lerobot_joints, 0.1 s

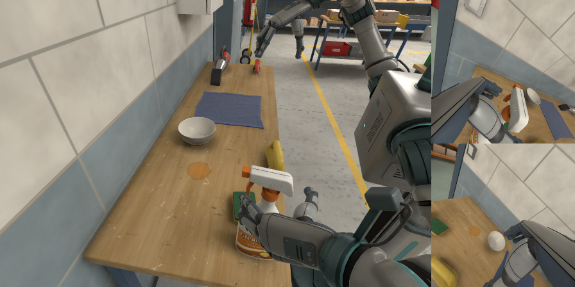R joints 144 35 85 102 82 96 -161, 432 0 367, 0 0 -100, 92 38 0, 93, tips 15 -10 122, 21 103 119, 4 105 123, -13 105 119, -28 101 98. L joints 149 132 75 117 -32 -106 86, 356 405 238, 20 -91 -37, -92 -31 26, 93, tips 15 10 122, 21 -103 119, 4 -105 123, -13 -106 119, -28 -102 98. Torso joints 745. Camera 369 676 553, 27 -74 -62, -93 -36 1
{"right_j1.pos": 143.6, "right_j2.pos": 35.3, "right_j3.pos": 84.7, "right_j4.pos": 102.2, "right_j5.pos": 82.5, "right_j6.pos": 95.9, "right_j7.pos": -161.3, "right_grip.pos": 100, "right_thumb_x.pos": 14.8, "right_thumb_y.pos": -9.7, "right_thumb_z.pos": 122.0, "right_index_x.pos": 21.3, "right_index_y.pos": 103.4, "right_index_z.pos": 119.1, "right_middle_x.pos": 3.9, "right_middle_y.pos": 105.1, "right_middle_z.pos": 122.9, "right_ring_x.pos": -12.6, "right_ring_y.pos": 105.4, "right_ring_z.pos": 119.5, "right_little_x.pos": -28.4, "right_little_y.pos": 101.5, "right_little_z.pos": 98.4, "left_j1.pos": 149.2, "left_j2.pos": 131.9, "left_j3.pos": 75.3, "left_j4.pos": 116.8, "left_j5.pos": -31.7, "left_j6.pos": -106.3, "left_j7.pos": 85.8, "left_grip.pos": 100, "left_thumb_x.pos": 15.0, "left_thumb_y.pos": 9.7, "left_thumb_z.pos": 122.0, "left_index_x.pos": 21.3, "left_index_y.pos": -103.4, "left_index_z.pos": 119.1, "left_middle_x.pos": 4.0, "left_middle_y.pos": -104.9, "left_middle_z.pos": 122.9, "left_ring_x.pos": -12.6, "left_ring_y.pos": -105.6, "left_ring_z.pos": 119.4, "left_little_x.pos": -28.3, "left_little_y.pos": -101.5, "left_little_z.pos": 98.4, "t1.pos": 744.8}

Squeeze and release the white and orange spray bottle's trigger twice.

{"right_j1.pos": 143.7, "right_j2.pos": 35.4, "right_j3.pos": 84.7, "right_j4.pos": 102.2, "right_j5.pos": 82.5, "right_j6.pos": 95.9, "right_j7.pos": -161.2, "right_grip.pos": 100, "right_thumb_x.pos": 14.8, "right_thumb_y.pos": -9.7, "right_thumb_z.pos": 122.0, "right_index_x.pos": 21.3, "right_index_y.pos": 103.4, "right_index_z.pos": 119.1, "right_middle_x.pos": 3.9, "right_middle_y.pos": 105.1, "right_middle_z.pos": 122.9, "right_ring_x.pos": -12.6, "right_ring_y.pos": 105.3, "right_ring_z.pos": 119.5, "right_little_x.pos": -28.4, "right_little_y.pos": 101.5, "right_little_z.pos": 98.4, "left_j1.pos": 149.8, "left_j2.pos": 128.8, "left_j3.pos": 70.8, "left_j4.pos": 114.2, "left_j5.pos": -27.9, "left_j6.pos": -106.7, "left_j7.pos": 81.4, "left_grip.pos": 100, "left_thumb_x.pos": 15.0, "left_thumb_y.pos": 9.7, "left_thumb_z.pos": 122.0, "left_index_x.pos": 21.3, "left_index_y.pos": -103.4, "left_index_z.pos": 119.1, "left_middle_x.pos": 4.0, "left_middle_y.pos": -104.9, "left_middle_z.pos": 122.9, "left_ring_x.pos": -12.6, "left_ring_y.pos": -105.6, "left_ring_z.pos": 119.4, "left_little_x.pos": -28.3, "left_little_y.pos": -101.5, "left_little_z.pos": 98.4, "t1.pos": 744.9}
